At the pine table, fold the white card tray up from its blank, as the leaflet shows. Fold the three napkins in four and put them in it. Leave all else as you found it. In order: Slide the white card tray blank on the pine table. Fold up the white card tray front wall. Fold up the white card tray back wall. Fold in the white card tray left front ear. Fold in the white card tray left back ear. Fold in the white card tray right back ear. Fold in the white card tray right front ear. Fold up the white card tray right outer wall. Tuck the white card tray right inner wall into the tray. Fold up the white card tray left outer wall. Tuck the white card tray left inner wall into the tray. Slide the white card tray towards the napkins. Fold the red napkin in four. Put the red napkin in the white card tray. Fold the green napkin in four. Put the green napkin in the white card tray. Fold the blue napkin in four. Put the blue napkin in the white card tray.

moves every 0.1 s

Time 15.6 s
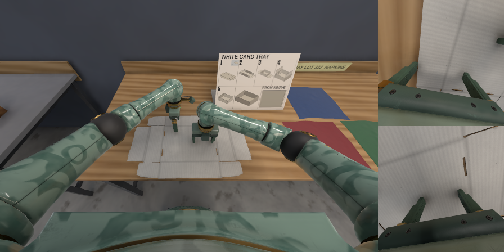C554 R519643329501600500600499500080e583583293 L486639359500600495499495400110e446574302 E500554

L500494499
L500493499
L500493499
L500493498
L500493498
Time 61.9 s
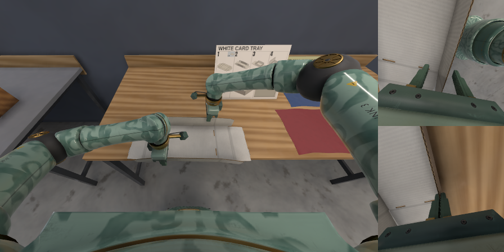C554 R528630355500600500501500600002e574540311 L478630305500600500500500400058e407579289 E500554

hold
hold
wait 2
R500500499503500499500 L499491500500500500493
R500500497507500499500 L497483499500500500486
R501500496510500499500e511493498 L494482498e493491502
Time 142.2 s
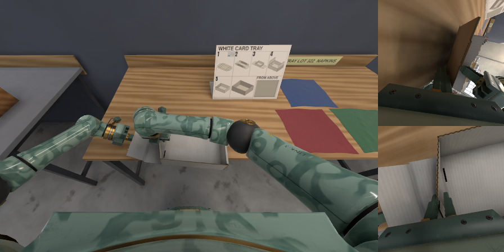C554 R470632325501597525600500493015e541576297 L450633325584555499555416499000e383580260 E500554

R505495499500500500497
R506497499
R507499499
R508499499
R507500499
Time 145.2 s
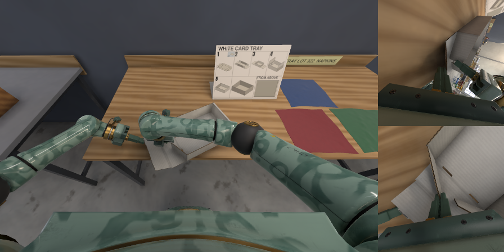C554 R474635325503596527600499493002e544578297 L450634325584555499555416499000e383580260 E500554

L482490499500499500510
L485491495500496499508
L493495489500492499503
L500497486501488498500e484487476
L504499483501486498512e484486473
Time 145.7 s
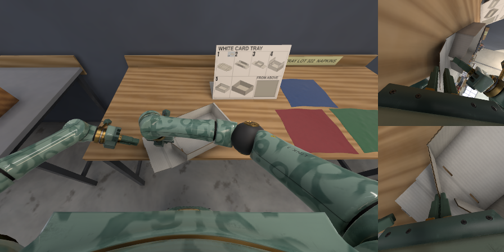C554 R474635325502596527600499493002e544578297 L444630321584553509553415505013e376575252 E500554

L507500482500485498500
L509500482500485498503
L513501482501486498500
L517502482501487498503
L518502484500488498500
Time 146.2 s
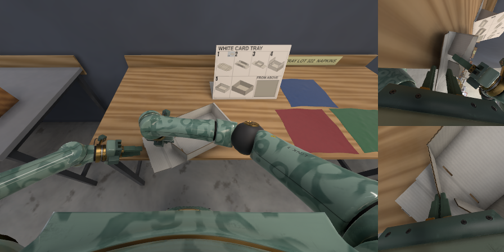C554 R474635325502596527600499493002e544578297 L449630312581551530548414517026e371569240 E500554

L517501486500490498500
L511500491500494499500
hold
hold
hold
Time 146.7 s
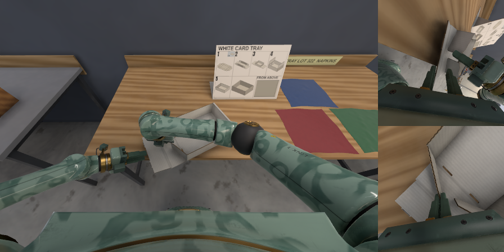C554 R474635325502596527600499493002e544578297 L455631307578549540544413522026e370568238 E500554

L502505500501500498500
L504510499502500496497
L508510501502500497500
L513507504501500498497
L514506507
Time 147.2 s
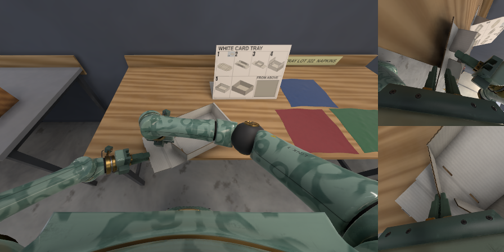C554 R474635325502596527600499493002e544578297 L459635308580544541539410520020e374576236 E500554

L513505507
L508503504
hold
hold
L500499500500500500497
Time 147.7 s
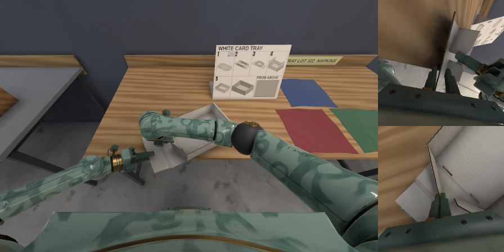C554 R474635325502596527600499493002e544578297 L462636310580544541539410520020e376578238 E500554

hold
L500499500500500500497
hold
L500500500500500500497
hold
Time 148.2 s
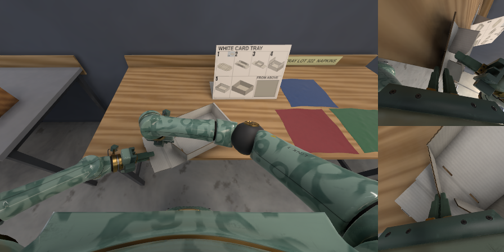C554 R474635325502596527600499493002e544578297 L462636310580544541539410520011e376578239 E500554

hold
L500499500500500500497
hold
L501499500500500500497
hold
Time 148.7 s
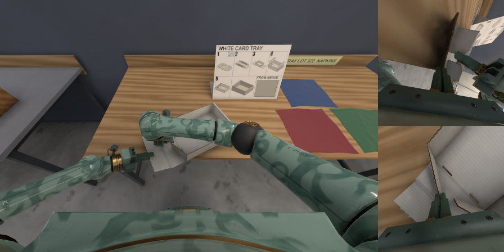C554 R474635325502596526600499493002e544578297 L462636310580544541539410520002e376578239 E500554

hold
hold
R501500500499500501510
R501499500499500501528 L500500500500500500507
R502497500
R504493499 L500500500
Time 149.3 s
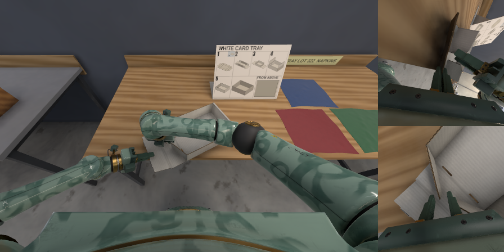C554 R474634325502597526600500493030e545578297 L462636310580544541539410520002e376578238 E500554

R503483496
R500473493500499500500
R501475494500492500500
R504482497501485500504
R505486499501482501500
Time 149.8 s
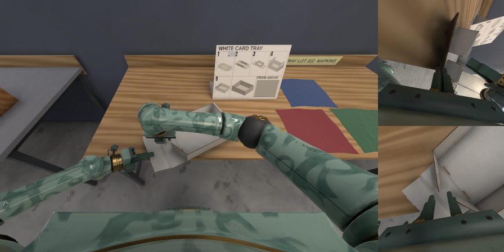C554 R476623322498596526600500505034e549574300 L463636310580543541539410520002e376578238 E500554

R503489499500481501500
R501494499500481501500
R501497500501482501504
R500499500501482501500
R500500500501481501500
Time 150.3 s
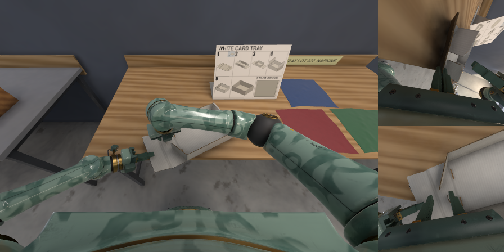C554 R476620322487596524592502540038e556575301 L462636310580543541539410520002e376578238 E500554

R500500500501481501500
R500500500501482501504
R500500500501482501500
R500499500501481501500
R501499500501481501500
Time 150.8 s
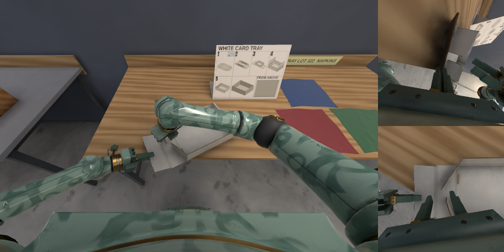C554 R476621322478596520574503567042e561576301 L462636310580543541539410520002e376578238 E500554

R501500499501482501504
R500500499500482500500
R500499499500481500500
R501499500501481501500
R501500499501481501504
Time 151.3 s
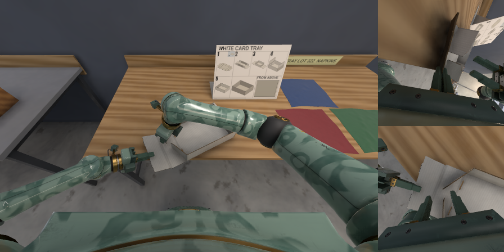C554 R477620322472595511545503589046e564576301 L463636310580543541539410520002e376578238 E500554

R501500499501481501500
R501500499501482501500
R501500499501482501500
R501500499501481501504
R501499499501481501500
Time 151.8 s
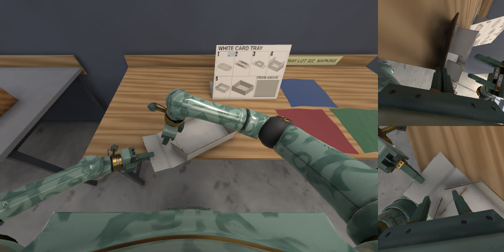C554 R477621322467595500506502600054e565576301 L462636310580543541539410520002e376578238 E500554

R501499499500482501500
R501499499500482501500
R501501499501481501500
R499506498501481501500
R497510497501483501500
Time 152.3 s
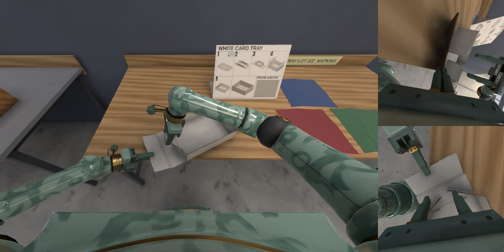C554 R477622321468594489471501596054e563576301 L462636310580543541539410520002e376578238 E500554

R498508498501490500500
hold
hold
R500499500500500500500
hold
R499500499500499500500
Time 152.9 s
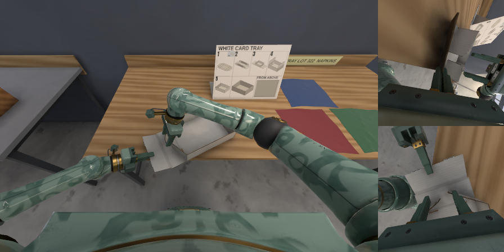C554 R477624321469594486462501592054e561577300 L462636310580543541539410520002e376578238 E500554

R491506495500495500500
R484514491500492501500
R487522493501494501500
R495527497
R506524502500500500500
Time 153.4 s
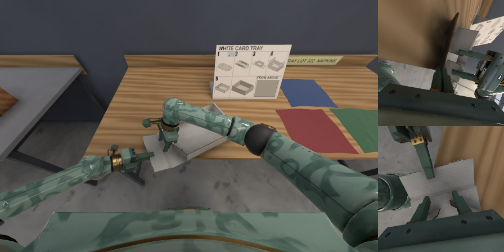C554 R472633318470594484454500589054e555581297 L463636310580543541539410520002e376578238 E500554

R515518507
R521512511
R524508512
R525506512
R524506512
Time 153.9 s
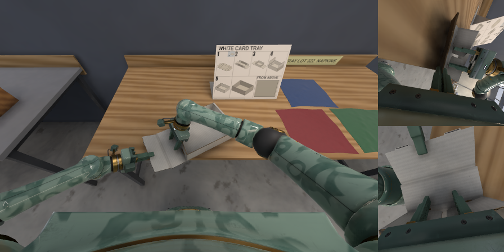C554 R483640323469594484454500589054e563583296 L462636310580543541539410520002e376578238 E500554

R522505511
R519503510
R513502507
R507502503
R503503501
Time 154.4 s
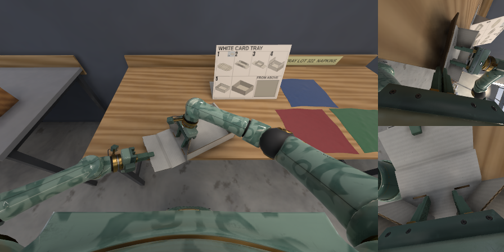C554 R491642328470594484454500589054e568583296 L463636310580543541539410520002e376578238 E500554

R501504500
R500503500501500500503
R500503500500500500503
hold
R500503499500500500497
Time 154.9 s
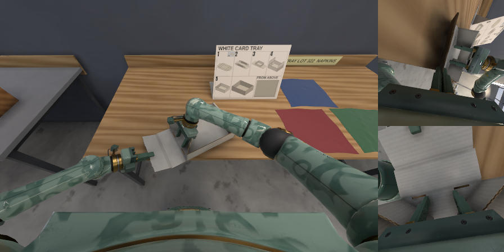C554 R491642328469594484454500589057e568584296 L462636310580543541539410520002e376579238 E500554

hold
hold
L501497500498500504500
L503493501496500508500e489473529
L503489501496501508500e490471530
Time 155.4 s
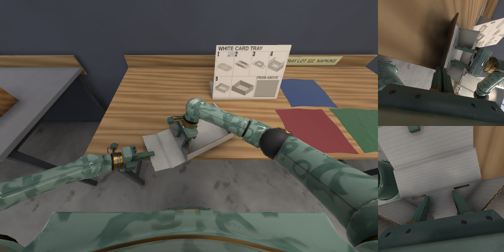C554 R491642328469594484454500589054e568584296 L463634310576551540545414523002e374573244 E500554

R500503499500500500503 L505487501495502509500e495481521
L506487502494501511500e499492512
R500503499500500500497 L506487503494500512500
L508485504493500513500
L510484505492500515500
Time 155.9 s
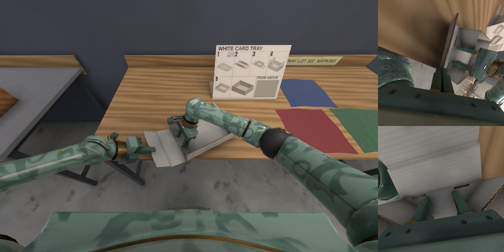C554 R491642328470594484454500589053e568584296 L466626311562572531564431533002e373568253 E500554

L512484506492500516500
L513485507493500515500
L513486507493500515500
R500503499500500500503 L514486507493500515500
L515488507492500515500
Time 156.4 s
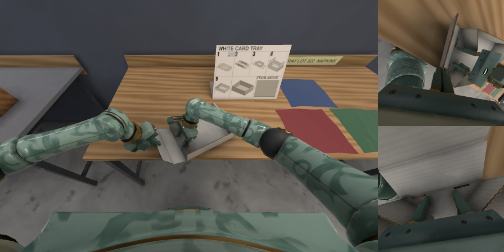C554 R491642328470594484454500589056e568584296 L472619315536591519581459542002e384571272 E500554

L515489507492501515500
R499503499500500501497 L515490507493501514500
L515492507493501513500
L514493506494501512500
L512495505495501509500
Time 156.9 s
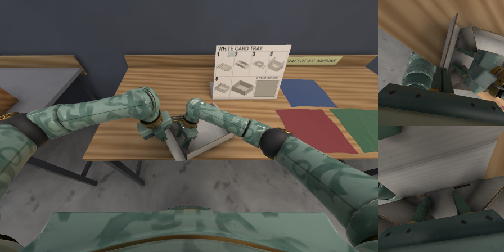C554 R491642328470594484454500589053e568584296 L478614318510599506588489546002e401565294 E500554

L508497502497500504500
hold
L502501499500501499500
R499503499500500500503 L502501499
R500501499
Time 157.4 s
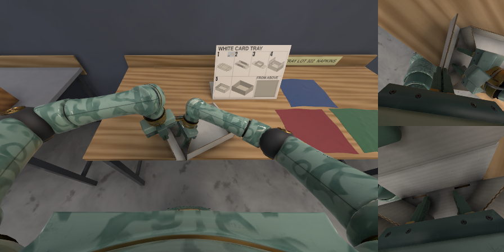C554 R491642328470594484454500589056e568584296 L479614319507600504588492546002e405563297 E500554

R501498500500500500497
R503491501
R506479503
R508471504
R510469504
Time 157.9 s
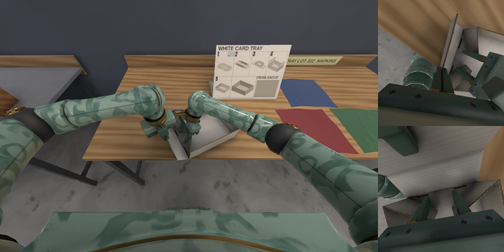C554 R494633330470594484454500589053e571580298 L479614319508600505588491546002e405563296 E500554

R510471505
R512477506
R516484508
R523495511500499500500
R528507513
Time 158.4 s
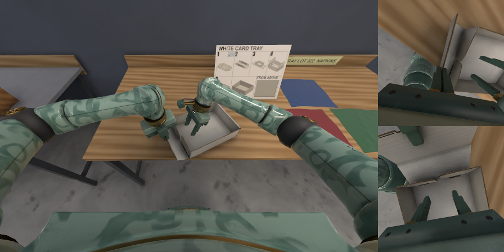C554 R502624334470594484454500589053e578575300 L479614318508600505588491546002e405564296 E500554

R528519514
R525527513
R519530510
R513528506
R507522503
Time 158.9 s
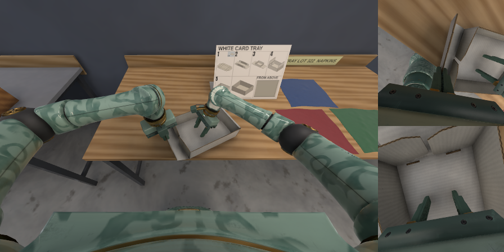C554 R515639340470594483453501588053e581579296 L479614318508600504588491546002e405563296 E500554

R503515501
R501509500
R501507500
hold
hold
hold
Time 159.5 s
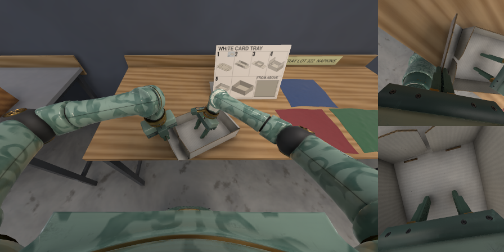C554 R515642341469594483453500588053e580581296 L480614319509599505588490546003e405564296 E500554

L504497501499501502500
R502504500 L509497503498501503500
L512494505498501504500
L515492506498500504500
L516492507498500505500
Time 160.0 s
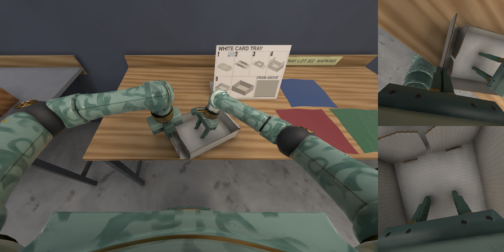C554 R515642341470594483453500588053e580581296 L483613320504600502589495546002e412561301 E500554

L518493508498501506500
L519494509497501506500
L518496508497501506500
L511497505499500504500
L505499501500500501500
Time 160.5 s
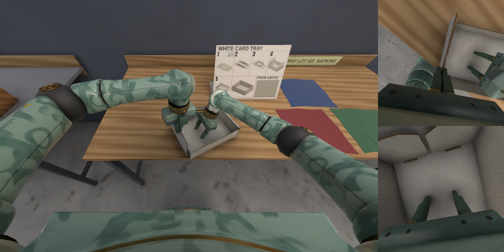C554 R515642341470594483453500588053e580581296 L492610325492600496588509546002e426555308 E500554

hold
hold
R500504500 L500500499502501497514
L496500498503501494520
L486501495504500492500e470514488
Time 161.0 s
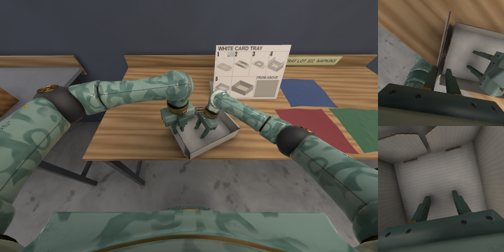C554 R515642341470594483453500588053e579581296 L491610324496600498589504545022e423556307 E500554

L476501491505500491500
L469500488504500492500
L465498487503500493497
L463497487503500495500
L463498487502500496497
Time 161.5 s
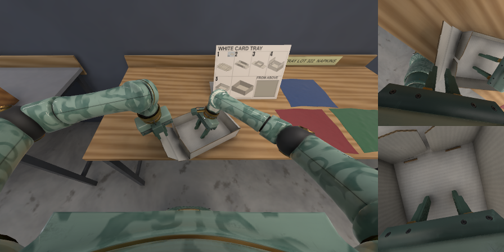C554 R515642341470594483453500588053e580581296 L474609318510599506588488545019e399561294 E500554

L469505489
L477511493500500500497e481508480
L488509497
L496504500499500500497
hold
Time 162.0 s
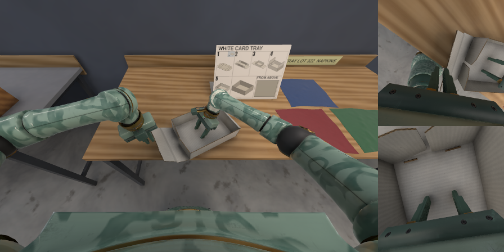C554 R515642341470594483453500588053e580581296 L464612314513599507588486545010e389563285 E500554

L500500500500500501497
hold
L501500501500500500500
L500501501
L497505499501500498500
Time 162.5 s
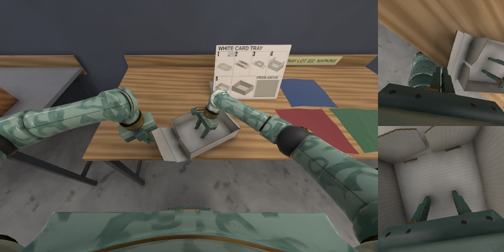C554 R515642341470594483453500588053e580581296 L464612314512599507588486545005e389563285 E500554

L495511497502500496500
L497519499502500496500
L503523502502500497504
L509513505501500498500
L513500507500500499507
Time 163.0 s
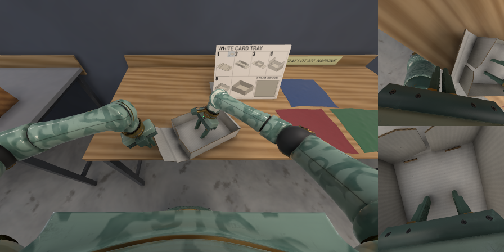C554 R515642341470594483453500588053e580581296 L465621315518598510587480544007e388568280 E500554

L513493507
L512490506500500500508
L515487508500500501500
L517487509
L511491507499500501500
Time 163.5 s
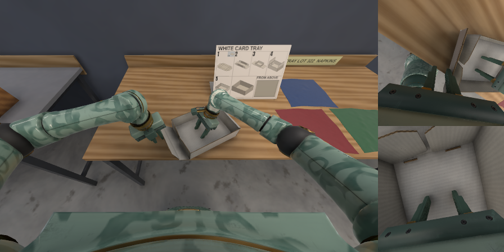C554 R515642341470594483453500588053e580581296 L473615319517598509587480544022e395566288 E500554

L504497502
hold
hold
L510496506500500501510
L520492511499500502520
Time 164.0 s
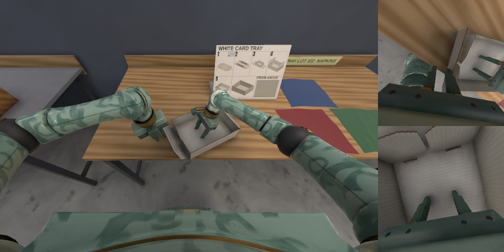C554 R515642341470594483453500588053e580581296 L475614320516598509588482545022e398566291 E500554

L523492512499500502500
L522495512499500502508
L522498512
L522501512499500501506
L520504510499500502500
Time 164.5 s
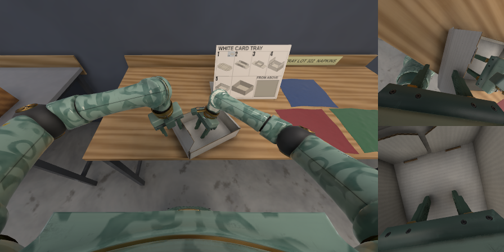C554 R515642341470594483453500588053e580581296 L488612326512599506588486545056e412563300 E500554

L516507508500500502500
L512509506500500502500
L510509505499500502500
L509509505498500502500
L508510504498500503500
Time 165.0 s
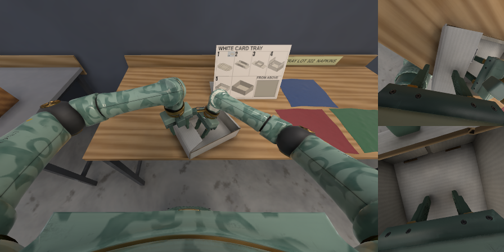C554 R515642341470594483453500588053e580581296 L494616330508600504589491546055e422564304 E500554

L506511503498501504500
L505510503498501503500e512506500
L503507501499500502500
hold
hold
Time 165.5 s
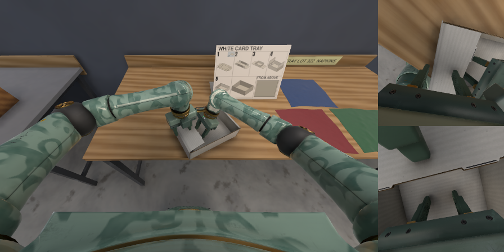C554 R515642341470594483453500588053e580581296 L496620331502600502589497546056e427566304 E500554

hold
L501506501499500501500
L502512501498500503497
L501514501
L500513500499501501497
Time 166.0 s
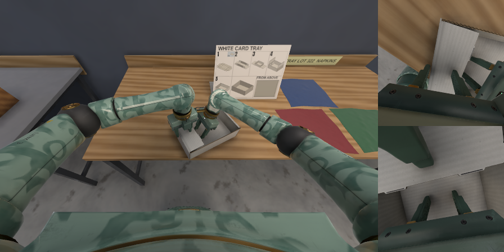C554 R515642341470594483453500588053e579581296 L497624331500600501589500546050e429567304 E500554

L499512500500501500496
L500513500500500500497
L499512500500500500497
L498512499500500500497
L497513499499500501497
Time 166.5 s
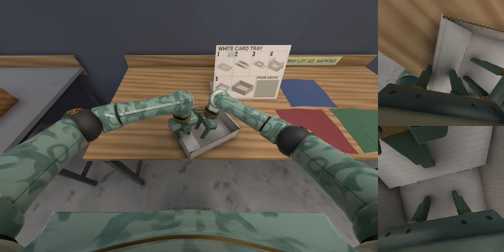C554 R515642341470594484453500588053e580581296 L497629331500600501589499545044e429571303 E500554

L497513499499500501497
L497511498500500500500
L496509498500500500497
L497506499
L498503500500500500497
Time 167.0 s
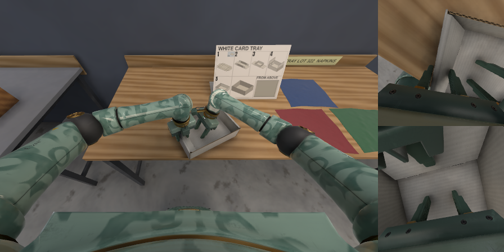C554 R515642341470594483453500588053e580581296 L495634330500600500589500545036e429573301 E500554

hold
L498501500500500501497
hold
L499501501500500500497
L499501501499500501504
